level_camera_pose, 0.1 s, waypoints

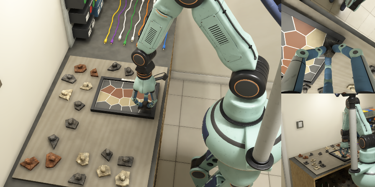R 29 1074 945, 4 100 -7, -18 -6 -98, 19, tips 0 -14 146, 17 10 146, -17 10 146. Base. Camera 1145, 1 73 68, 100 -1 0
R507769486504600493482494402019t500500500i500500500m500500500 B500500500

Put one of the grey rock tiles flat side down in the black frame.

R507770486504600493481494402004t500510495i484493492m517492491
